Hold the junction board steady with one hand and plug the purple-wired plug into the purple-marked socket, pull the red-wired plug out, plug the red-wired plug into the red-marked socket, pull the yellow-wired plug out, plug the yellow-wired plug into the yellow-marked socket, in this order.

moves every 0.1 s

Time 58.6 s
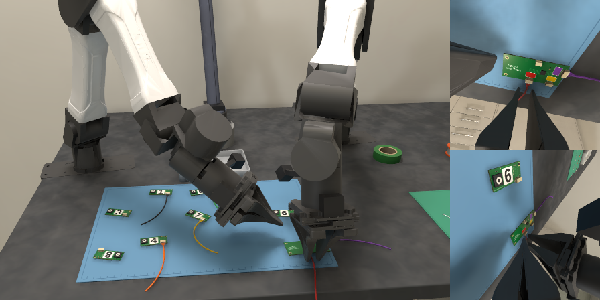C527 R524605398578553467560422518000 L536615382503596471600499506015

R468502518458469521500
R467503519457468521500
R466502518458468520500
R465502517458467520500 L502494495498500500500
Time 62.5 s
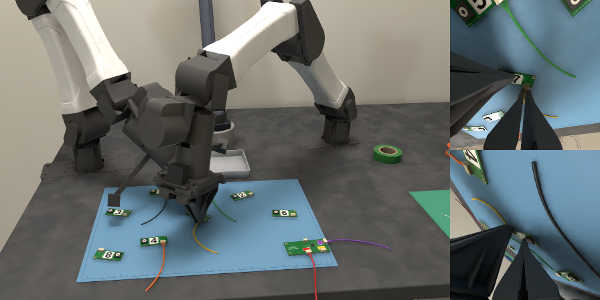C527 R488614417573562472469567567000 L491615407488598483583500444005

hold
R474537522
R471540524514501515500
R468543527516502516500 L498499498499500501500
R465547531518501518500 L495499490497500502500
R461551535519500520500 L492500480493499504500
R458555540521500521500 L487499472490499506500
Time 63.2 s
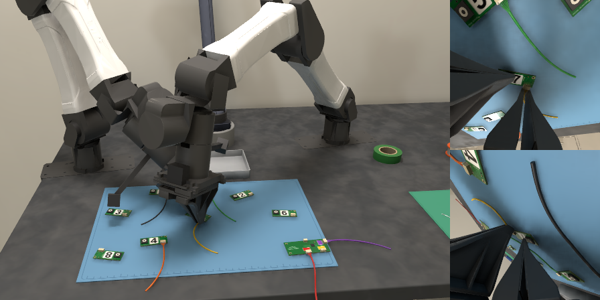C527 R488614418573563472469566568000 L491615407488598482583500444005

R456558544523499522500 L482499463486499508500
R456559545524498522500 L479497457483499510500
R456558546 L485497466487499508500
R458555542522499521500 L497501487496500502500
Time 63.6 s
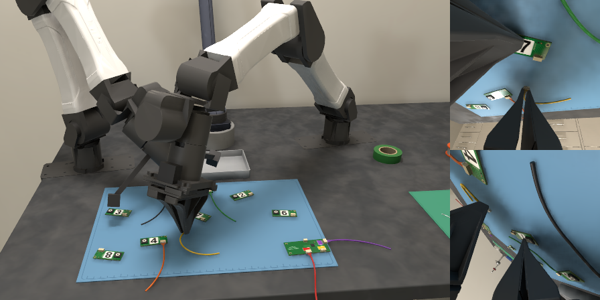C527 R488614418573563473469566568000 L485614397479593469584500445005

R460552538520500520500 L506504505504500497500
R466546530516500518500 L511504515511501493500
R471540523513501515500 L512502518514501492500
R472539522 L509502514511501494500
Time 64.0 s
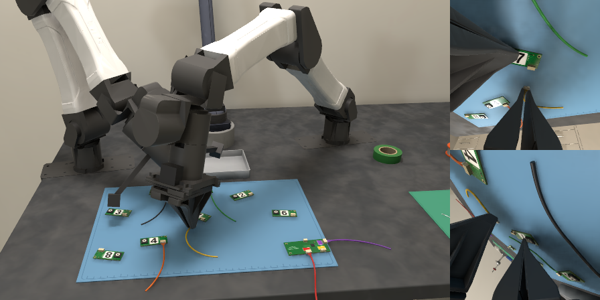C527 R488614417573562472469567568000 L488614402486597481583501444005

R472539522513501515500 L506502507506501497500
hold
hold
hold
R486520512507500507500 L501501500
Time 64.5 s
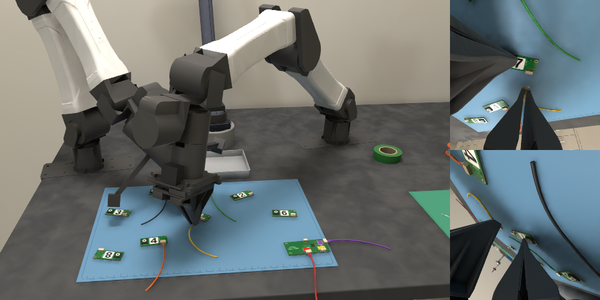C527 R488614417573562472469567568000 L489613403487598483583501444005

R497504503502500501500 L500496500
R501498502501500500500 L501488499502499500500
R502493501501500500500 L503477499502498500500
R501488500 L507459504500495501500
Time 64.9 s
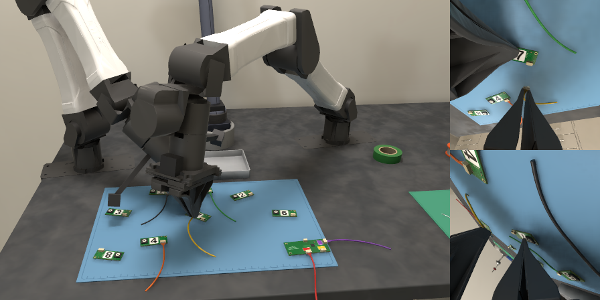C527 R488613417573562471469567567000 L489608403488598483583501445005

R502481499501501498500 L512443508498492502500
R503473499503503496500 L517435506495488504500
R503468499509507494500 L520431496490485507500
R507467498520515491500 L532444481490485507500
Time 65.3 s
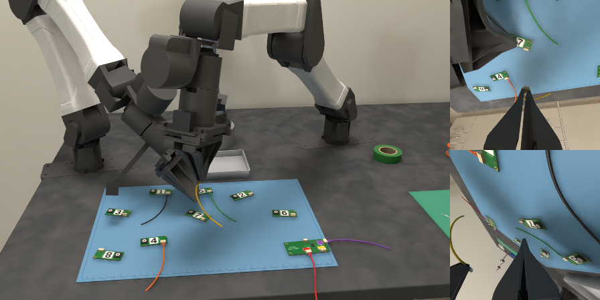C527 R488607417573562471472565570000 L493592405487597480588502453005

R512468495530523488500 L547463471493487504500
R523471490536529484500 L559482465497486501500
R532477485539531482500 L565494465499485500500
R537487482540531482500 L566497469499484500500
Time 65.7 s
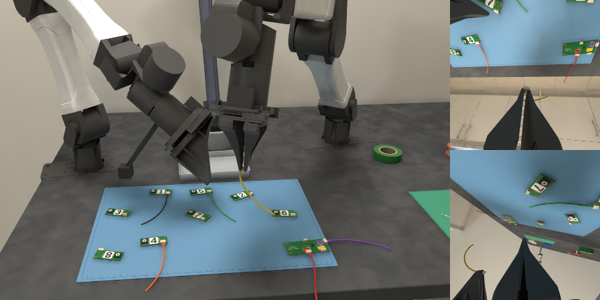C527 R496596414576559472512529595000 L513582392488595470596503472005

R540494481541530483500 L566500472500483499500
R543496479542530483500 L567505476501482499500
R543496477542530483500 L564514478502481499500
R543496477542529482500 L549536482505484498500
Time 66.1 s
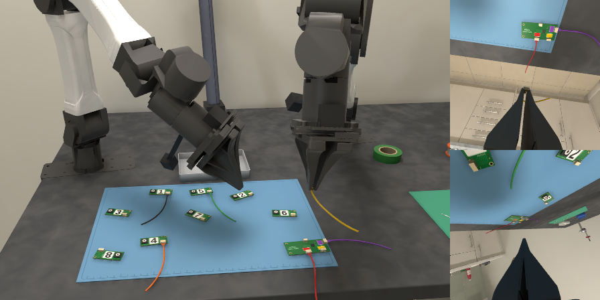C527 R510595407577558473549472582000 L537585383496595470600502495005

R543497478542529483500 L529551485505488498500
R543499478543529483500 L511553494503493498500
R543501477544529483500 L500548504500497498500
R538506479542527484500 L498538512
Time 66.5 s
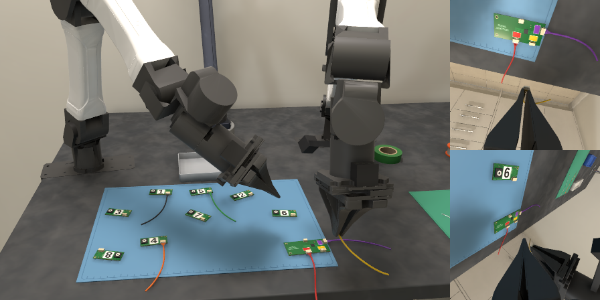C527 R524595400579555475561431538000 L543599378500596472600501504005

R531512483539525486500 L499525512
R520522489531519490500 L498511505
R510530494521512495500 L497501500
R504528497510505498500 L497495498
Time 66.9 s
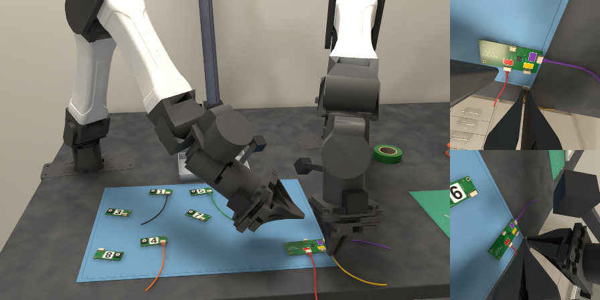C527 R534602395580555476552416482000 L543612382502596474600500505005

R501523500
R498518501 L499496501499499499500
R497516502503500500500
L499496500
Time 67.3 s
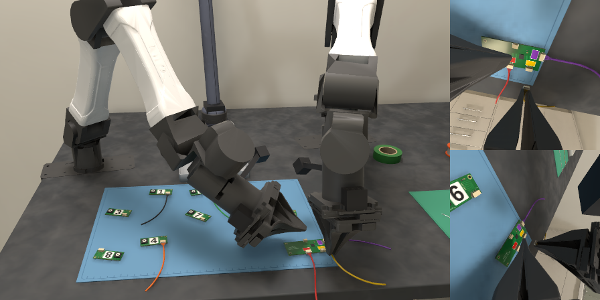C527 R535606395581554476550416480000 L542612382502596472600499505005

L499496500
hold
hold
R505506501501500500500 L499502502501500499500
R512506500500500499500 L498508505503500499500
